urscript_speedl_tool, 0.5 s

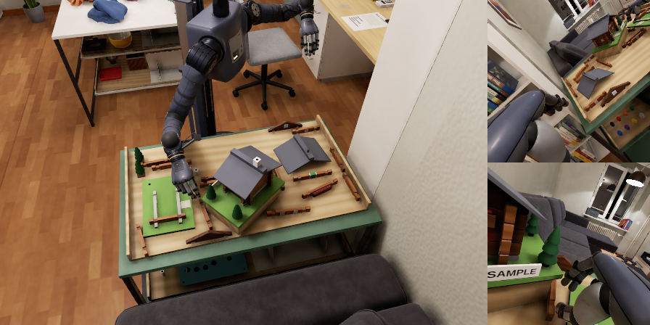R -187 1057 807, 38 88 -30, 10 -36 -93, 25, tips 15 27 125, 24 67 125, 6 66 126, -10 40 66, -21 39 60. L 287 869 1513, 2 97 -26, -8 26 96, 96, tips 15 12 123, 21 -106 124, 4 -106 125, -13 -107 122, -28 -104 102. Base. Camera 1144, 0 74 67, 100 1 0

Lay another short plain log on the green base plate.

speedl(in_tool([-0.005, -0.015, 0.037, 0.00, 0.00, 0.00]), a=5) # right
rq_move(189) # right
set_thumb([0.000, 0.000, 0.000]) # right
set_index([0.000, 0.000, 0.000]) # right
set_middle([0.000, 0.000, 0.000]) # right
set_ring([0.000, 0.000, 0.000]) # right
set_little([0.000, 0.000, 0.000]) # right
speedl(in_tool([0.000, 0.000, 0.000, 0.00, 0.00, 0.00]), a=5) # left
rq_move(0) # left
set_thumb([0.000, 0.000, 0.000]) # left
set_index([0.000, 0.000, 0.000]) # left
set_middle([0.000, 0.000, 0.000]) # left
set_ring([0.000, 0.000, 0.000]) # left
set_little([0.000, 0.000, 0.000]) # left
set_base([0.000, 0.000, 0.000])
